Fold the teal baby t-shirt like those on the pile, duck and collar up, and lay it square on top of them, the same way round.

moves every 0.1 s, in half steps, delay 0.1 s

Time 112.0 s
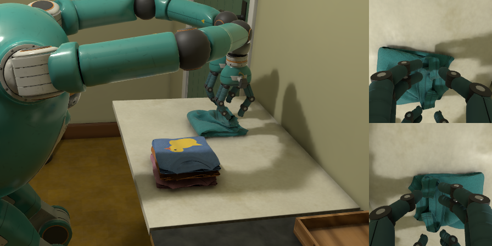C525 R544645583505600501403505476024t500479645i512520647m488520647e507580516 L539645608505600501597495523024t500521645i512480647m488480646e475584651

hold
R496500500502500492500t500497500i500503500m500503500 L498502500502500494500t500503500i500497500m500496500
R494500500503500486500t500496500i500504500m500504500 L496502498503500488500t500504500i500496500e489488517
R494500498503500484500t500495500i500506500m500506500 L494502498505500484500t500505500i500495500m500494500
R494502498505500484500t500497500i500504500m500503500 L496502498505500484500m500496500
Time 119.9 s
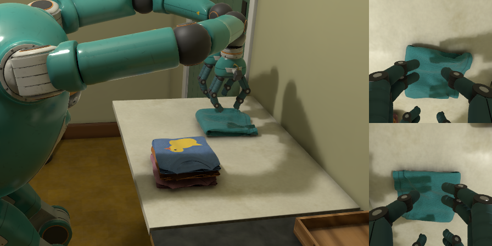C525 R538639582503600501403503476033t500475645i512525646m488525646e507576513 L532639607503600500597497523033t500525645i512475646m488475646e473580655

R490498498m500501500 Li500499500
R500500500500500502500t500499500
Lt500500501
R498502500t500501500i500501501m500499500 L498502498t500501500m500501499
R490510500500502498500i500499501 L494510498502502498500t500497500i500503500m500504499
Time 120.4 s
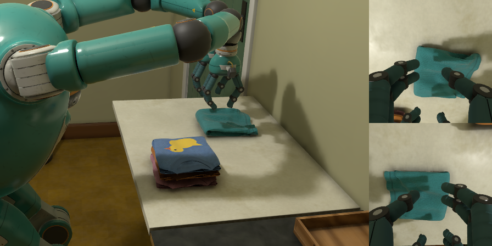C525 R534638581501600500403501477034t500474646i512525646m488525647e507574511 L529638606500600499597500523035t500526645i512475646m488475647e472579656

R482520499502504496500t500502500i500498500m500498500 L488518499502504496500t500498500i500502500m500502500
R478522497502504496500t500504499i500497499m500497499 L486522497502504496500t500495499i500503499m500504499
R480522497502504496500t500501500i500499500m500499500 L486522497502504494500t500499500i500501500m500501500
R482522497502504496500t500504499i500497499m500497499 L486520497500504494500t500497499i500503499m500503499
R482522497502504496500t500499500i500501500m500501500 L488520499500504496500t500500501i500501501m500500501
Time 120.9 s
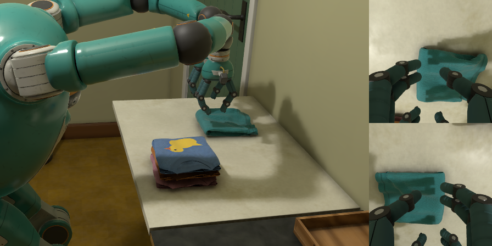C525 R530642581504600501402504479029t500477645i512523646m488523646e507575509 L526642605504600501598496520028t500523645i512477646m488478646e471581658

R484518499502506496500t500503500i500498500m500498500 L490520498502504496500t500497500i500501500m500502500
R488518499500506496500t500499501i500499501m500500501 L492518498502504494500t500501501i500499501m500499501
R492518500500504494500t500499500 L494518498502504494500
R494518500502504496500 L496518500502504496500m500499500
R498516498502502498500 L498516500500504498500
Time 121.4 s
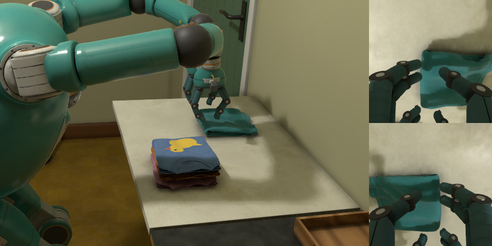C525 R526647580509600502402509484027t500478646i512522647m488522647e507576507 L523647605509600502598491517027t500522645i512478647m488479647e469583661

R500516498 L500516500i500501500
R500516500 L500516500500500500500
R500516502 L500516500
R500514500 L500516500
R500514500 L500514500
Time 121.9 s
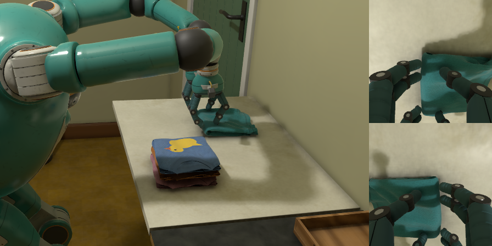C525 R526652580510600502402510485028t500477645i512521647m488522647e508578507 L523652605510600502598490515028t500523646i512478647m488478647e469585662

R500514500 L500512500
R500512500 L502512500
R500512500 L502512500
R500512500 L500512500
hold
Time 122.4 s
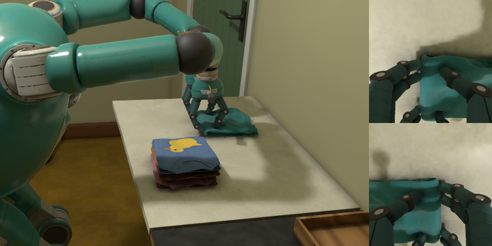C525 R526655580510600502402510485028t500477645i512521647m488522647e508580507 L523655605510599502598490515027t500523646i512479647m488478647e470587661

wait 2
Rt500500501
Rt500501500i500497499m500497499 Lt500497499i500502499m500502499
Rt500507498i500493498m500493498 L500502500t500493498i500505499m500505499
Rt500511496i500490497m500490497 Lt500489497i500508498m500507498
R500502500 Lt500491497i500508498m500507498
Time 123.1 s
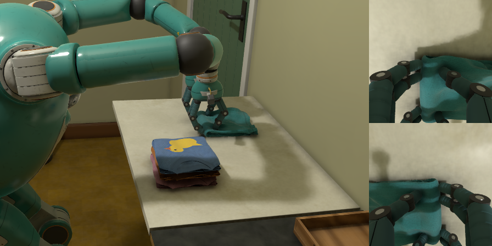C525 R526656580510600502402510485023t500479645i512519646m488519646e508580507 L523656605510599502598490515023t500520645i512480646m488480646e470587661

Rt500507498i500494499m500494499 Lt500493498i500507498m500506499
Rt500503500i500497500m500497500 Lt500497500i500503500
Rt500503500i500497500m500497500 Li500502500
hold
R500502500 L500502500
Rm500498500 Lm500501500
Rt500503499i500497499m500497499 Lt500498499i500502500m500502500
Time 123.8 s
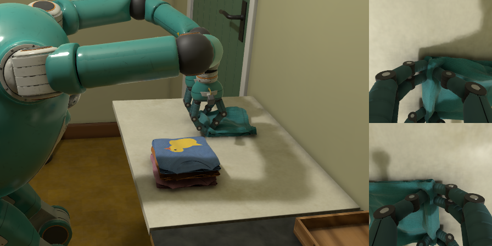C525 R526657580510600502402510485007t500487643i512511645m488511645e508580507 L523657605510600502598490515008t500512643i512488645m488487645e470587661

Rt500508497i500493498m500494498 Lt500493498i500506499m500505499
R500502500t500511496i500491497m500492497 Lt500488495i500510497m500509497
Rt500515493i500488495m500488495 L500502500t500484493i500513495m500512496
Rt500517492i500486494m500486494 Lt500484492i500513494m500513495
Ri500486494m500485494 Li500512495
R500502500t500518490i500485493m500484493 Lt500483491i500514494m500514494
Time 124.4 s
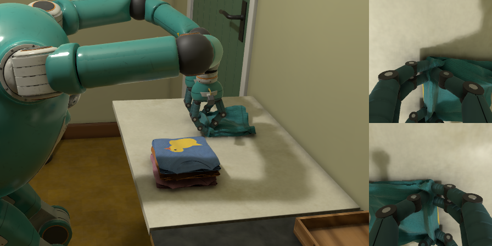C525 R526657580510600502402510485001t500491642i512509645m488509645e508581507 L523657605510600502598490515000t500508643i512491645m488491645e470588661

Rt500519489i500484492m500483492 L500502500t500482490i500516493m500515493
Ri500483492 Lt500481490m500516493
Lt500480489i500517493
R500502500 Li500517492m500516492
Lm500517492
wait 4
R502496500 L502498502
R502492500498500500500 L502492502
R502488500 L502486500t500480488
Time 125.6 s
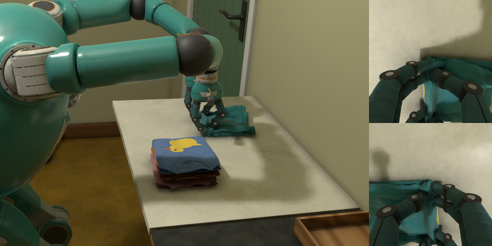C525 R526657580510600502402510485000t500491642i512508645m488509645e508581507 L523657605510600502598490515000t500508643i512492645m488491645e470588661

R502484500 L502484500500500502500
R502482500500502502500 L502484500
R502482500 L502482500
R502480500t500519490 L502480500
R502476500498500502500 L502476500500500502500
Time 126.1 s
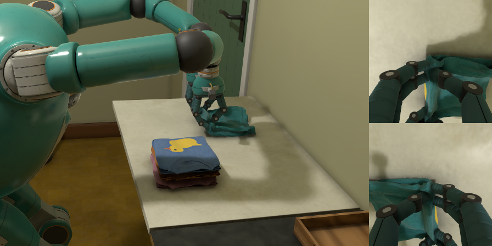C525 R526653580509600501401509486000t500491642i512508645m488509645e508579507 L523653605509600502598491515000t500508643i512492645m488492645e470586661

R502474500 L502474502
R502472500 L502472502500500502500
R504470500500500502500m500483492 L502470500500500502500
R504468500 L504468500498500502500
R504466500500500502500 L504466500
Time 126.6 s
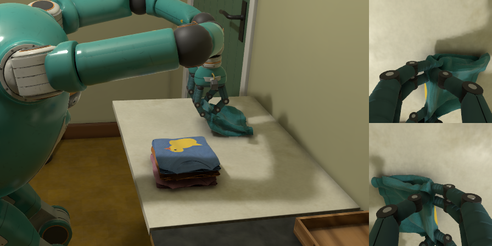C525 R527645580507600501401507485000t500491642i512508645m488509645e507576507 L524645605507600502599492515000t500508643i512492645m488492645e470582660

R504466502t500520489 L504466500500500502500
R504466502498500502500 L504466502500500504500
R504464500 L504464502
R502464500500500502500 L502466500
R502466500e494480502 L502466500500500502500e502480492
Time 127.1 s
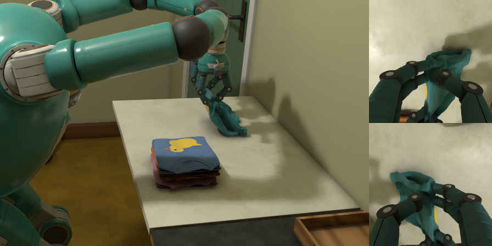C525 R528636580505600500401505485000t500492642i512508645m488509645e506572508 L525636605505600501599495515000t500508643i512492645m488492645e470578659

R504468500500500502500 L502466500e500480492
R504466500500500502500 L504468502500500502500e500480492
R502468502 L504470502e500486494
R502468502500500502500 L502468500500500502500e500488494
R502472500 L502470500e502490492
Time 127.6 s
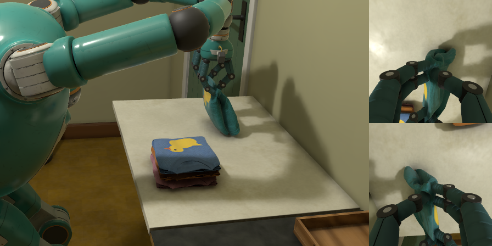C525 R529626581504600501401504485000t500492642i512508645m488509645e505567509 L526626605504600501599496515000t500507643i512492645m488492645e470573657

R504468500500500502500 L502466500500500502500e502484490
R502470500498500502500 L502470500
R502468502 L502470502500500502500
R502470500500500502500 L502470502
R502472500 L502472500498500502500
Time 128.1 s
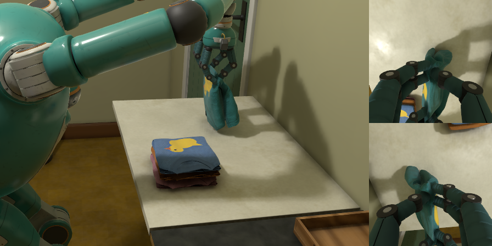C525 R529618581502600500401502485000t500492642i512508645m488509645e503564510 L526618606502600501599498515000t500507643i512492645m488492645e470570655

R502472500500500502500 L502474500
R500474500 L500474500500500502500
R500476500 L500474500
R500476500 L500476500
R500478500 L500478500
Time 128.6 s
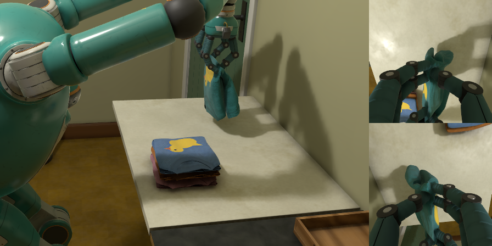C525 R529610581500600500401500485000t500492642i512508645m488509645e502561512 L527611606500600500599500515000t500507643i512492645m488492645e470567653

R500478500 L498478500
R498478500 L498478500
R498478498 L498480500
R498480498 L498480500
R498482500 L498480498
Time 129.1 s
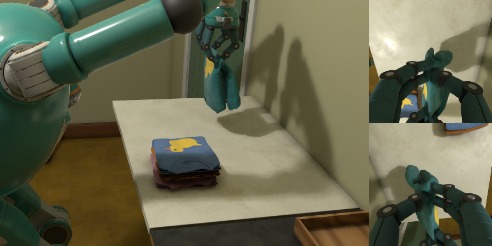C525 R529604581500600500401500485000t500492642i512508645m488509645e501559513 L526605606500600500599500515000t500507643i512492645m488492645e470564651

R498482500 L498482498
R498484498 L498486500
R498490498 L498490500
hold
hold
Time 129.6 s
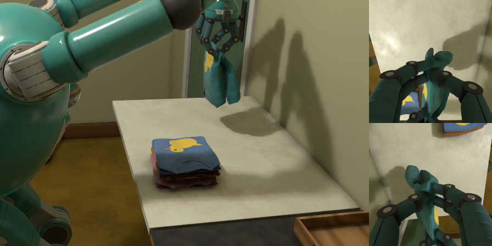C525 R529600580500600500401500485000t500492642i512508645m488509645e500557513 L526600605500600500599500515000t500507643i512492645m488492645e469562650

hold
hold
hold
hold
hold
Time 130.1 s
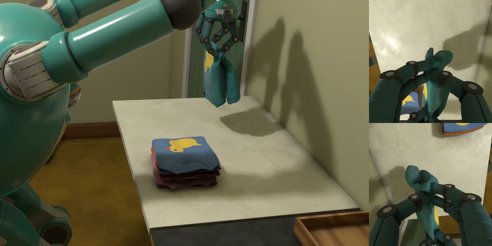C525 R529600580500600500401500485000t500492642i512508645m488509645e500557513 L526600605500600500599500515000t500507643i512492645m488492645e469562650

hold
hold
hold
hold
hold
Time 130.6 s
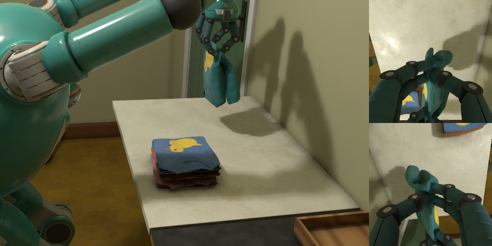C525 R529600580500600500401500485000t500492642i512508645m488509645e500557513 L526600605500600500599500515000t500507643i512492645m488492645e469562650

B499498502
B497494506
B495489511
B493484515
B491479519
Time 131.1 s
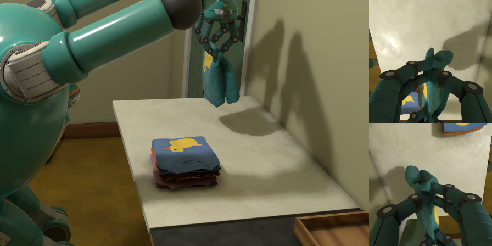C525 R528600580500600500401500484000t500492642i512508645m488509645e500557512 L524600605500600500599500517000t500507643i512492645m488492645e467562649

B489475522
B488472525
B487469528
B486466531
B485464533
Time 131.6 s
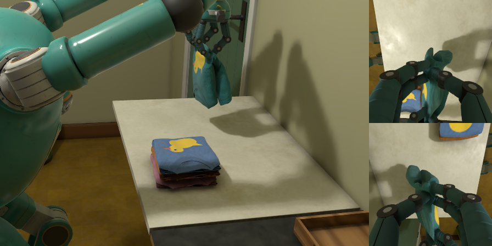C525 R522600577500600500403500475000t500492642i512508645m488509645e501557507 L517600602500600500597500526000t500507643i512492645m488492645e456562640

B485463534
R500500500 B485463534
B485463533
B485464533
Ri500483492 B485466532
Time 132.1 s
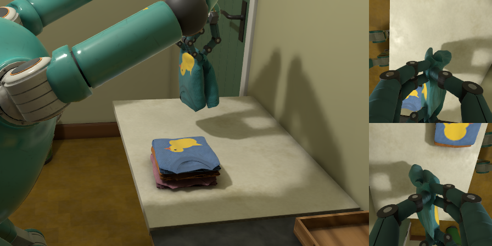C525 R515600572501600500407500463000t500492642i512508645m488509645e503557499 L507600595500600500593500538000t500507643i512492645m488492645e441562626

B486468530
B488470527
Rm500482492 Lt500480489 B489474524
B491478520
B492482517
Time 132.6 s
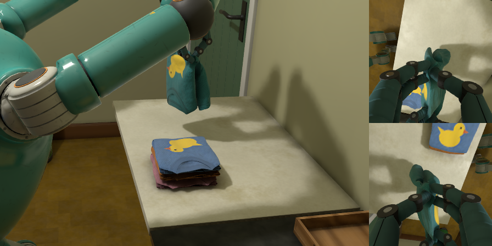C525 R510600566500600500412500453000t500492642i512508645m488509645e506557494 L499600589500600500588500548000t500507642i512492645m488492645e430562612

Li500517492 B494487513
B496491508
hold
Lm500517492
hold
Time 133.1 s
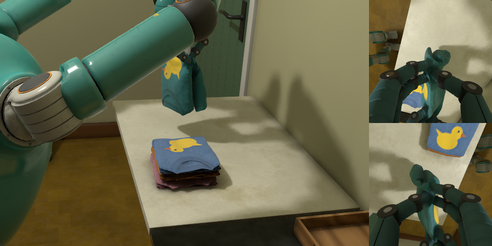C525 R508600564501600500414500449000t500492642i512507645m488508645e507557491 L496600586500600500586500551000t500507643i512492645m488492645e427562607

hold
hold
hold
hold
hold
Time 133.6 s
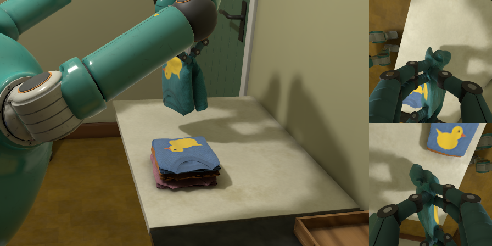C525 R508600565500600500414500449000t500492642i512507645m488508645e507557491 L496600586500600500586500551000t500507643i512492645m488492645e427562607

hold
hold
hold
hold
hold
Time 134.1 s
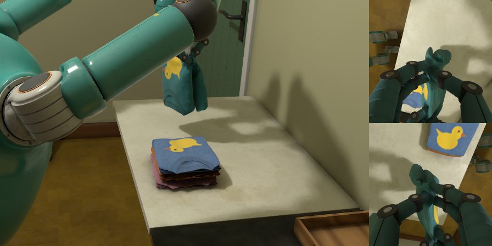C525 R508600565500600500414500449000t500492642i512507645m488508645e507557491 L496600586500600500586500551000t500507643i512492645m488492645e427562607

hold
hold
hold
hold
hold
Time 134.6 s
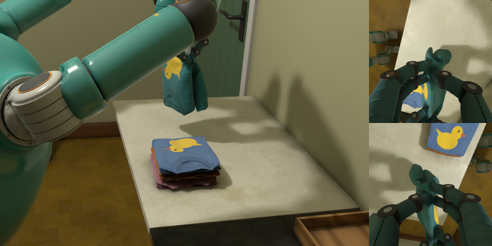C525 R508600565500600500414500449000t500492642i512507645m488508645e507557491 L496600586500600500586500551000t500507643i512492645m488492645e427562607

hold
hold
hold
R502500494500496500500 L500500492500496500500
R505500488500492500500 L499500484500492500500
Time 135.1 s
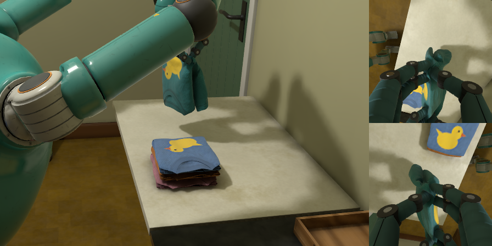C525 R508600565500600500414500449000t500492642i512507645m488508645e507557491 L496600586500600500586500551000t500507643i512492645m488492645e427562607

R507500484500490500500 L499500480500490500500
R507500482500490500500 L499500478500490500500
R509500480500488500500 L501500476500488500500
R509500478500488500500 L501498472500486500500
R509500478500486500500 L499500470500486500500
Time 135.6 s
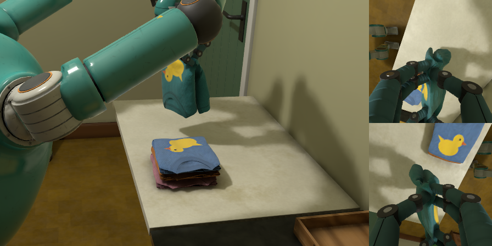C525 R510600560501600500419500442000t500492642i512507645m488508645e510557487 L496600581500600500581500559000t500507643i512492645m488492645e428562606

R509498476500484500500 L498500468500486500500
R511498473500484500500 L500500464500484500500
R513500471500482500500 L500498462500482500500
R513500471500482500500 L500498462500482500500
R511500469500482500500 L500500460500482500500
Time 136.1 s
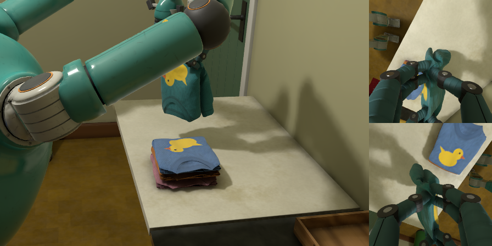C525 R513600553501600500429501430000t500492642i512507645m488508645e513558480 L496600572500600500571500570000t500507643i512492645m488492645e430560603

R511500469500480500500 L500500458500480500500
R513500469500480500500 L500500456500480500500
R512498467498480500500 L502500454500480500500
R512498467498480500500 L502498454500478500500
R512500467500480500500 L502498452500478500500
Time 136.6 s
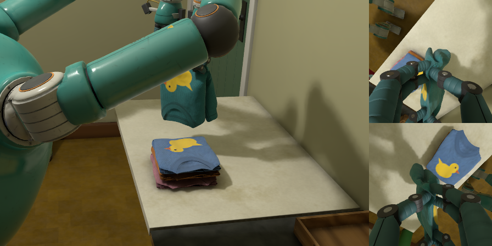C525 R516600545500600500443500418000t500492642i512507645m488508645e516559472 L496600560500600501557500582000t500507643i512492645m488492645e433558598

R512500467500478500500 L502500452500478500500
R512500467500478500500 L502500452500478500500
R510500467500478500500 L504500452500478500500
R510500467500478500500 L504500450500478500500
R512500467500478500500 L504498450498478500500
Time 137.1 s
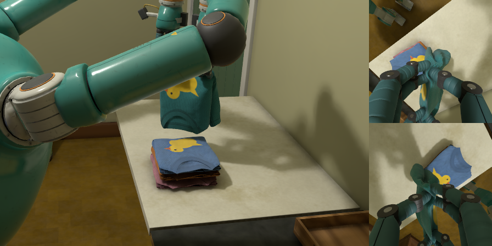C525 R519600536500600500461500408000t500493642i512507645m488508645e518560463 L496600546500600501538499592000t500507643i512492645m488492645e438556590

R510498467500478500500 L504498450498478500500
R508498468500478500500 L504500450500480500500
R509500470500478500500 L504500450500480500500
R511500469500480500500e501500472 L506498452500478500500
R509500470500480500500e499498470 L506498454500478500500
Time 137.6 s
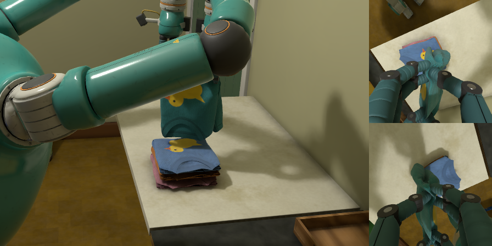C525 R521600527500600500481500402000t500493642i512507645m488508645e519562455 L497600532499600500519500598000t500507643i512492645m488492645e442554581

R507498470500480500500 L504500454500480500500
R507500472500480500500 L504500454500480500500
R507500474500482500500 L506498456500482498500
R507500474500482500500i500483492 L506500458500482498500
R507498474500482500500 L506500460500482500500
